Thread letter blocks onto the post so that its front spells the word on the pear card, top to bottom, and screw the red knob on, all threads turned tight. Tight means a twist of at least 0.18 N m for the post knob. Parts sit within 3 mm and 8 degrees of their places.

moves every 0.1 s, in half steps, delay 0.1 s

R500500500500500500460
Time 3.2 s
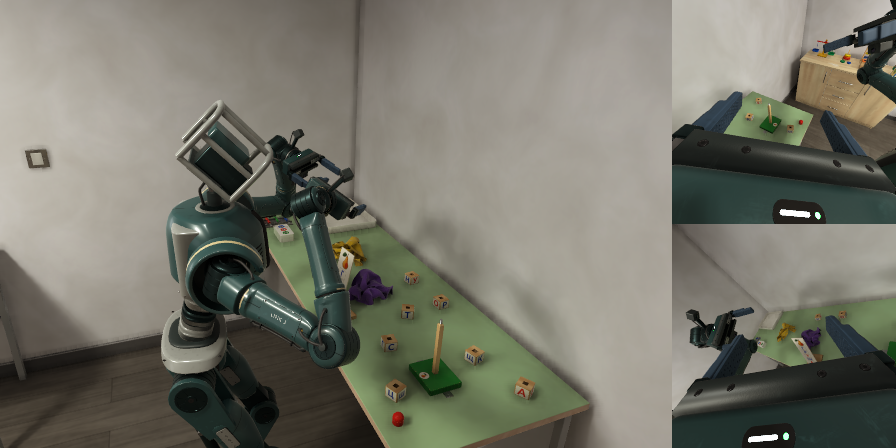C523 R508603541537522590579543457110e502649447 L496610592573529438432519429110e457657667

R509514491498502501500
R518536477496504501500
R531564461493506500500
R543586447490508500500
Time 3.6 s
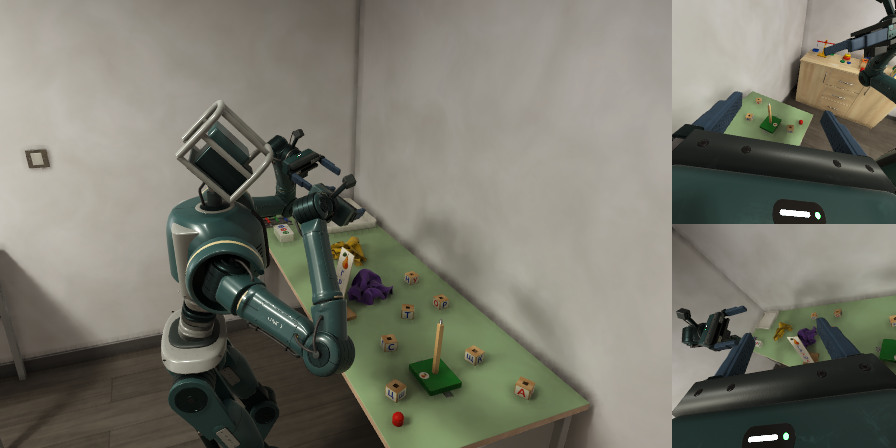C523 R511608538539524589578542454082e500652444 L496610592573529438432519429110e457657667

R551596441488510501500
R552600438487512502500e415562457
R554602437487512502500
R554604437486512500500
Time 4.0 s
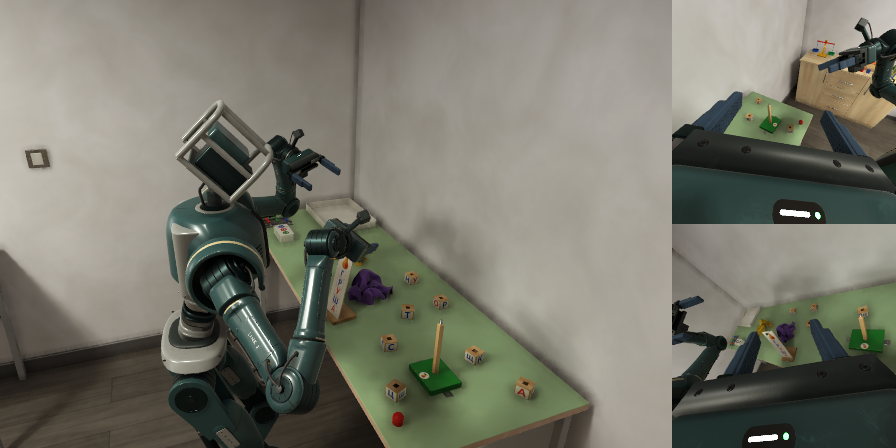C523 R522629525545531583574539445070e483666433 L496610592572529438432519429110e457657667

R555606436486512500500
R555606436488512501500
R556606433488512501500
R554606434486510500500
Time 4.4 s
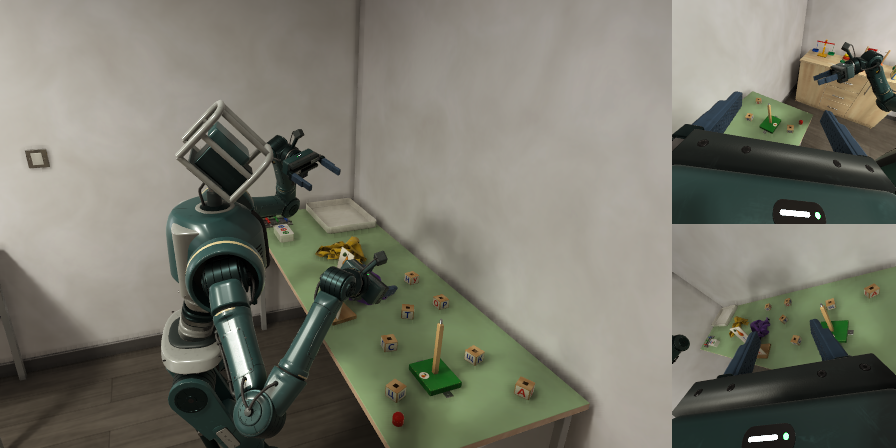C523 R534651511552538576569533436070e466680431 L496610592572529438432519429110e457657667

R554604434486510500500
R554604434486512500500
R554604434486512498500
R554604434486512498500
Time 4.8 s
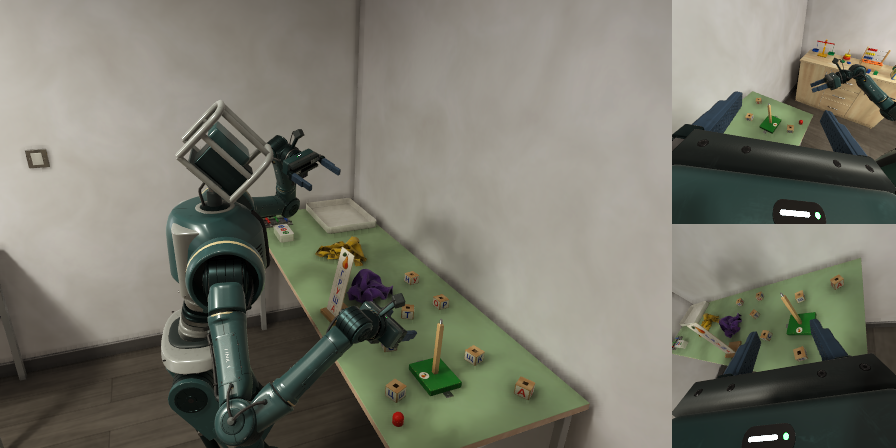C523 R546674497558545567564526427070e456687433 L496610592572529438432519429110e457657667

R554602434486512498500
R554602434486512498500
R554602434486512498500e503518518
R554602434486510498500e511520522
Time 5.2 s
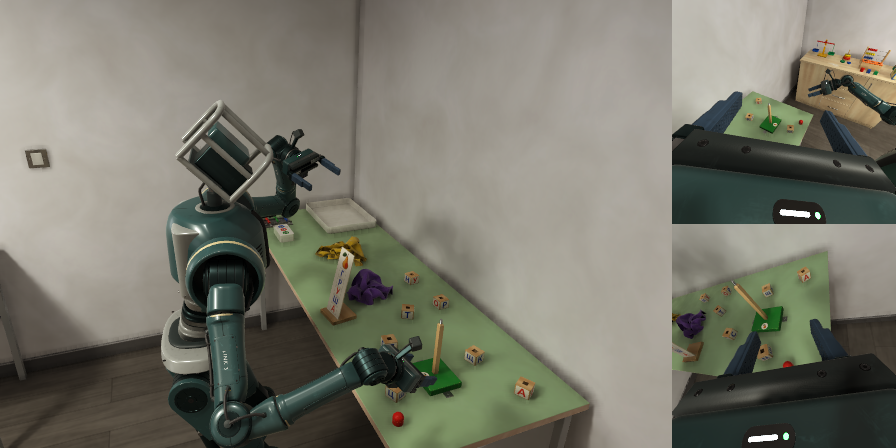C523 R557694484564550559559518421070e452691435 L496610592573529438432519429110e457657667

R554602432486510498500
R553600433488512497500
R552598436488512497500
R551594437488512497500
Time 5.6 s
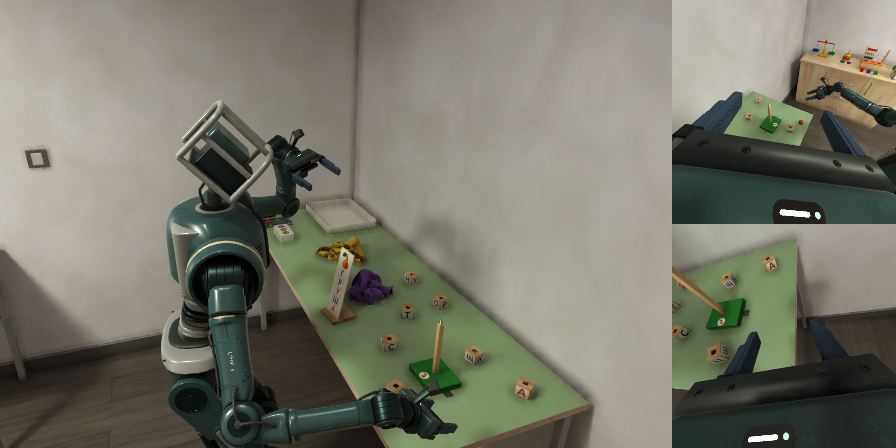C523 R570720468570554547552508415070e456695440 L496610592573529438432519429110e457657667

R545580446488510497500
R534562458490508497500
R523536474
R509514489
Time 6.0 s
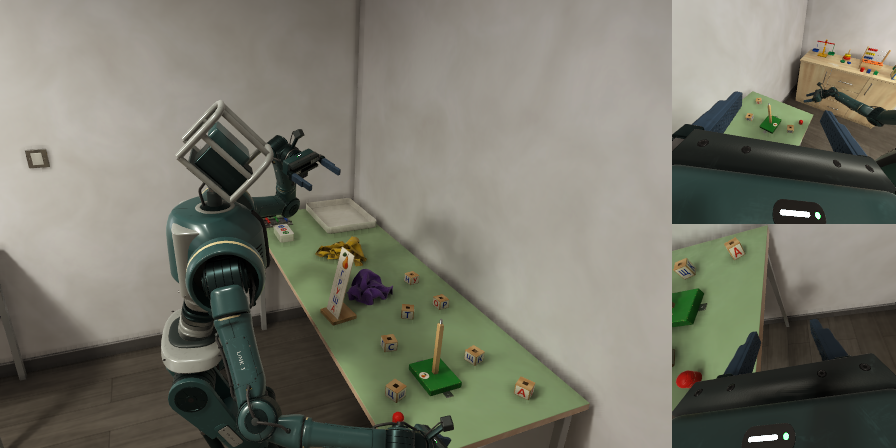C523 R578736458573556539547500411070e463697446 L496610592573529438432519429110e457657667

R502502496
hold
hold
B502498504
B508494514
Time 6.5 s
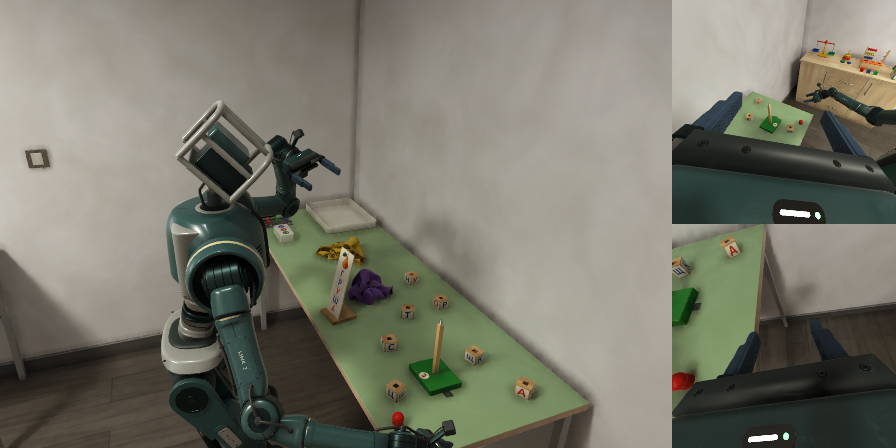C523 R579737457574556539546500411070e465697446 L496610592573529438432519429110e457657667

B516488530
B524483545
B531478556
B536475564
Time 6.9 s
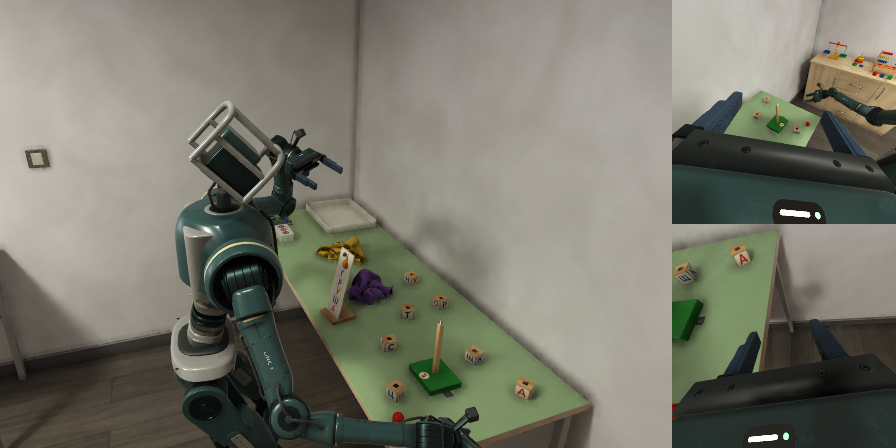C523 R596737470569556546555500417070e480697448 L499610596579529446439519423110e454657667

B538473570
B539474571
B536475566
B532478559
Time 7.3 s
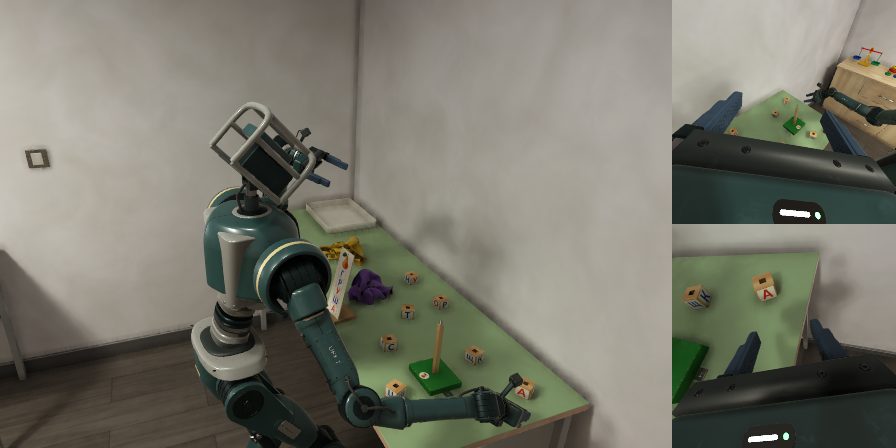C523 R627737503558556559571500430070e517697456 L506610606588529463457519412110e447657665

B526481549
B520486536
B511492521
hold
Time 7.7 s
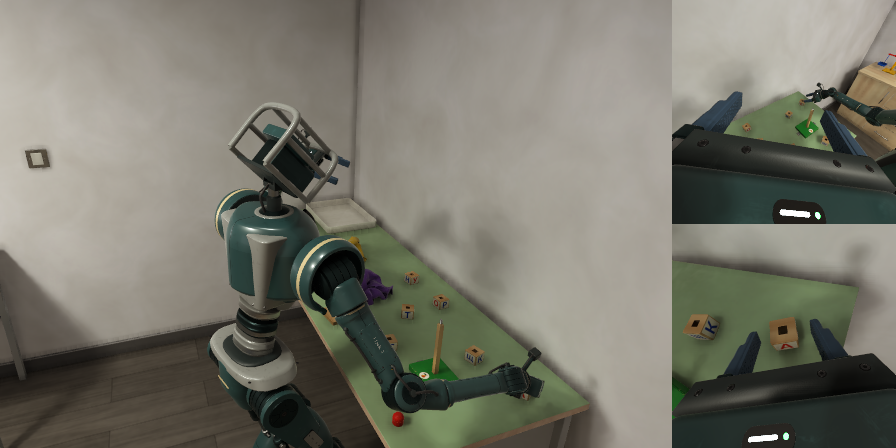C523 R643737527549556567580500440070e543697467 L509610613592529475469519407110e442657663

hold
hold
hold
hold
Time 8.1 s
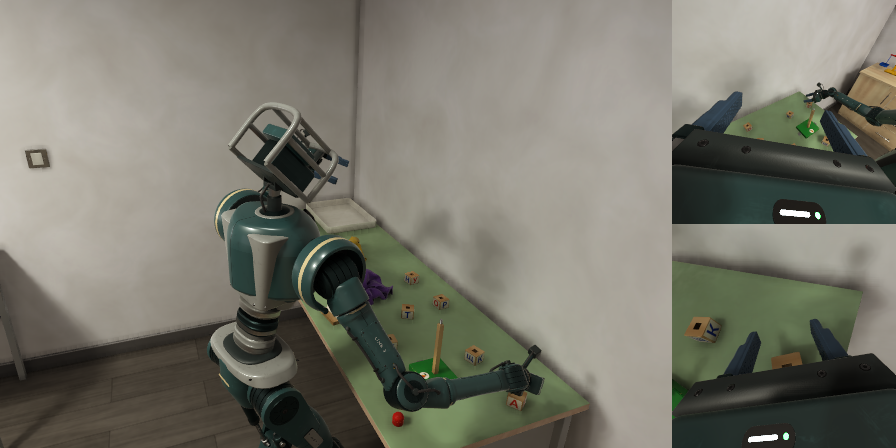C523 R643737528549556567580500441070e545697468 L509610613593529476470519407110e441657663

hold
R486500483
R470500468500498500500
R455498451500496500500
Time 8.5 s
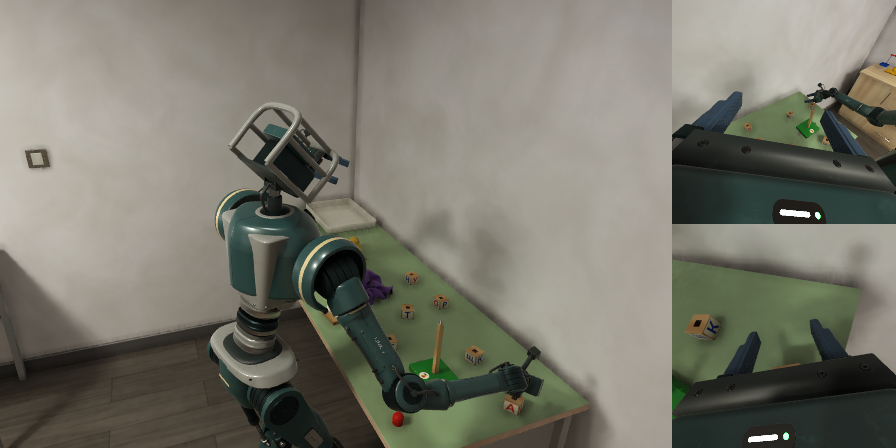C523 R641737525549556567580500441070e544697466 L509610613593529476470519407110e442657663

R449498443500496500500
R454498449
R466500466500498500500
R483500483
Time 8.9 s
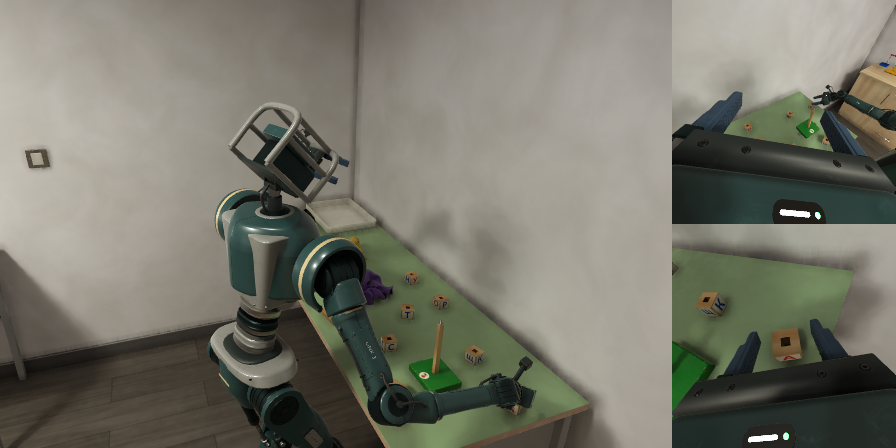C523 R631736514548556568582500442070e534696456 L509610613593529476470519407110e442657663

hold
hold
hold
R502500506500502500500
R505498511500506500500
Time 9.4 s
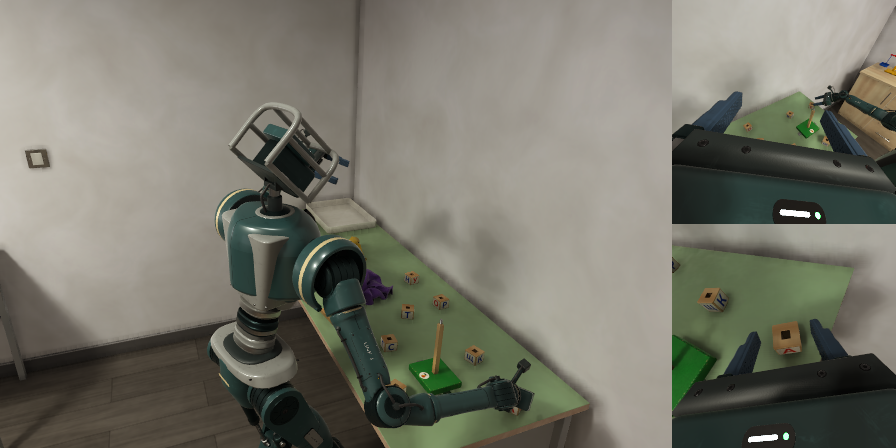C523 R630737513548556568582500442070e532696454 L509610613593529476470519407110e442657663

R504498509
hold
hold
hold
R503518505
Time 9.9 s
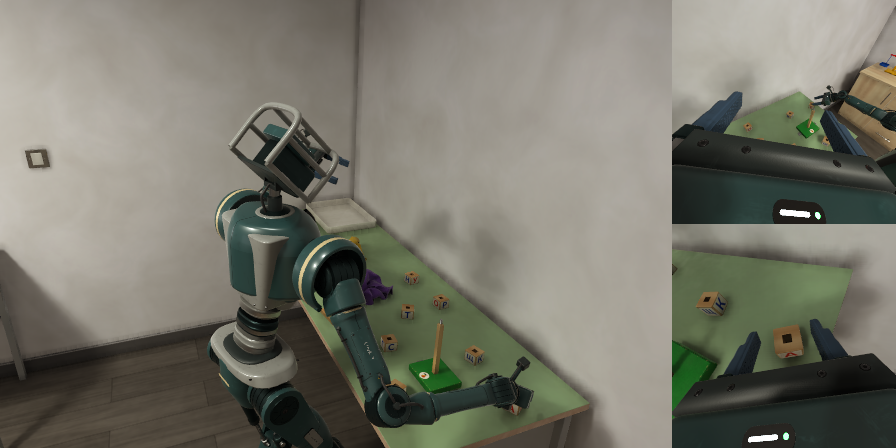C523 R631736514549556567580500441070e533696454 L509610613593529476470519407110e442657663

R507536510
R509550513500502500500
R510552515e507524541
R509540513e506518535
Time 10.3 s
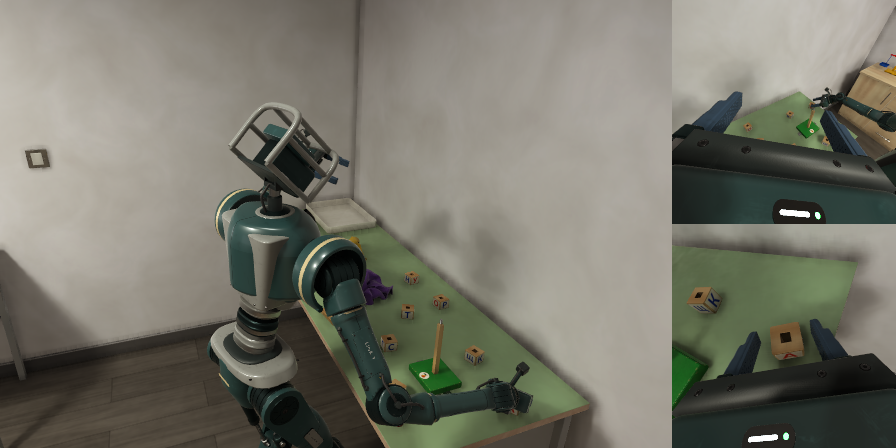C523 R632743516550556567580500440070e534698458 L509610613593529476470519407110e442657663

R506526508500500500470
R502514503
R501508502
hold
